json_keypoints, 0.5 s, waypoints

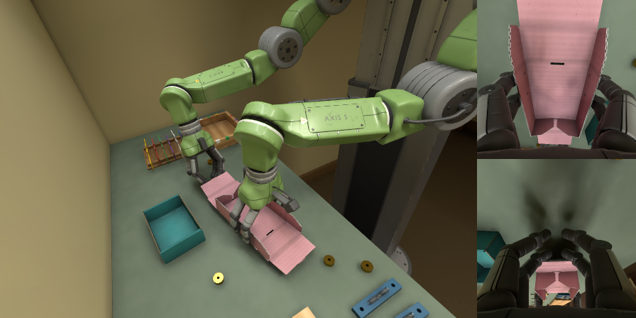R 437 -232 36, -1 31 -95, -100 -4 0, 14, tips 18 -15 146, 18 15 147, -18 15 147, -18 -15 147. L 429 -8 46, 1 -11 -99, 100 4 0, 98, tips 18 57 148, 18 -57 148, -18 -56 148, -18 57 148. Base. Camera 639 288 491, -41 -70 -59, -80 58 -13
{"right": {"points": [438.1, -269.3, 150.5, 453.8, -231.7, 36.4, 419.5, -233.2, 36.3], "thumb": [18.4, -15.1, 146.3], "index": [18.4, 15.2, 146.7], "middle": [-18.4, 15.5, 146.6], "ring": [-18.4, -15.5, 146.7]}, "left": {"points": [427.6, 5.0, 165.6, 487.6, -5.1, 46.5, 369.7, -10.1, 46.0], "thumb": [18.4, 57.5, 147.9], "index": [18.4, -56.6, 148.4], "middle": [-18.4, -56.4, 148.0], "ring": [-18.4, 57.0, 147.8]}, "base": [0.0, 0.0, 0.000]}

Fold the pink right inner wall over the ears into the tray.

{"right": {"points": [437.1, -250.1, 166.7, 452.8, -212.5, 52.5, 418.2, -213.9, 52.6], "thumb": [18.4, -15.3, 146.3], "index": [18.4, 15.6, 146.9], "middle": [-18.4, 15.8, 146.5], "ring": [-18.4, -16.0, 146.5]}, "left": {"points": [428.0, 4.8, 143.7, 480.7, -5.9, 24.7, 377.6, -10.2, 24.2], "thumb": [18.3, 46.8, 148.7], "index": [18.4, -38.8, 149.4], "middle": [-18.4, -36.2, 148.6], "ring": [-18.4, 35.5, 148.7]}, "base": [0.2, 0.1, 0.000]}
